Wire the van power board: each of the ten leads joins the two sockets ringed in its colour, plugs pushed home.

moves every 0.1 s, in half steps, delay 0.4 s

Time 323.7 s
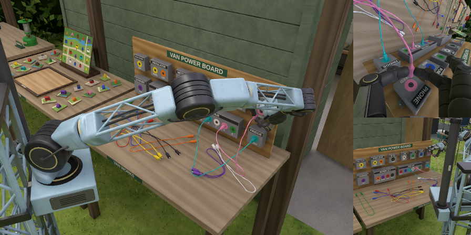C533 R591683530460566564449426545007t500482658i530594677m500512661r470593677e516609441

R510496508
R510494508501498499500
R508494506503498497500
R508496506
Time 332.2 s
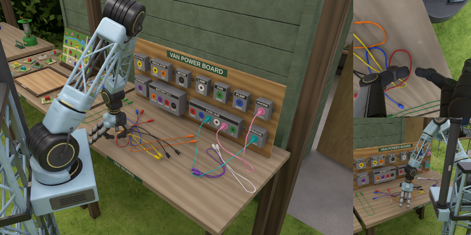C533 R426738565492599512403496476012t500481658i530625657m500517660r470625657e460567509

R500518500e491508519
R500512500500500500500e491506514
Re494502508
R499506499
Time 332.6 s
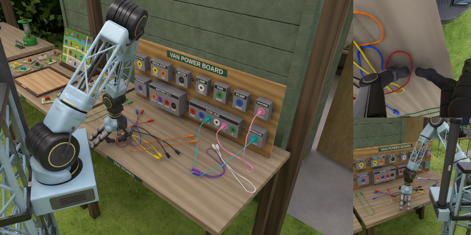C533 R426745566492599512405496470012t500481658i530625657m500517660r470625657e461572515

Rt500503502m500497501
Rt500504502m500496501
Rm500496501
Rt500503501m500496500
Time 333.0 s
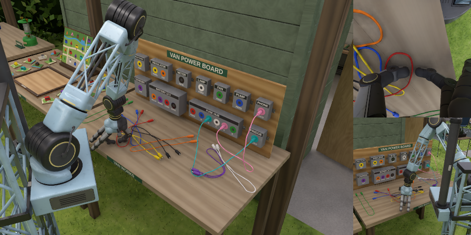C533 R426747566492599512405496470011t500482656i530625657m500517659r470625657e460573517

Rt500503501m500496501
Rm500496501
Rt500502501m500496501
Rt500503501m500496501
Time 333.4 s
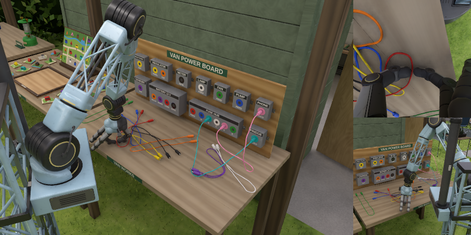C533 R426747566493599512405497470004t500485657i530625657m500513659r470625657e459573518

Rm500496501
Rt500503501m500495501
Rt500500499i500499501m500497499r500499501
Rt500503498i500496503m500493496r500496504
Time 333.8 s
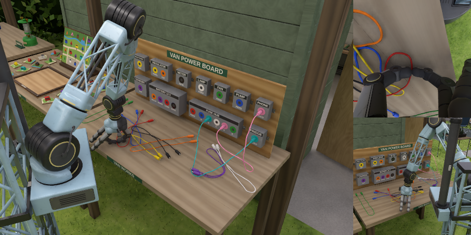C533 R426747566493599512405497470000t500488657i530625657m500509660r470625657e459573518

Rt500506496i500493506m500489493r500493506
Rt500507497i500493506m500488494r500492507
Ri500492506r500490508
Ri500492506r500492506
